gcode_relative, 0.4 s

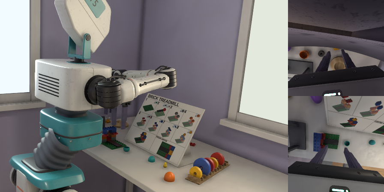R 358 54 124, 1 0 -100, -6 -100 0, 70. L 597 436 76, 0 0 -100, 97 22 0, 46. Base. Camera -641 -1097 584, 70 69 -19, 71 -70 7

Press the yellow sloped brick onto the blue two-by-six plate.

T1 G91 G1 X-12.4 Y-109.7 Z11.2 A0.0 B0.0 C0.0 S69.9
T2 G91 G1 X-0.1 Y1.5 Z-1.3 A-0.1 B0.1 C0.5 S46.1
